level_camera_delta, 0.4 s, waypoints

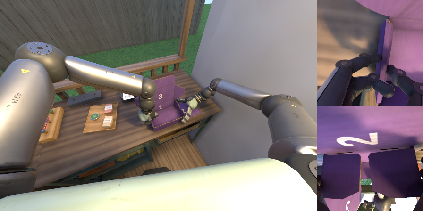R 125 612 412, -82 50 -26, 30 1 -95, 126, tips 0 -93 133, 23 91 135, 0 93 134, -23 92 134. L -74 590 323, -9 99 12, 92 4 38, 0, tips 0 38 142, 23 9 138, 0 21 98, -23 10 137. Base. Head -7 53. Camera 655, 0 80 60, 100 0 0

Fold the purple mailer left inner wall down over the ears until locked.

R500500500t500499500i500501499m500500500r500501500 L497504499499499501500t500491503i500502496m500500501r500503495 B500500500 E499501
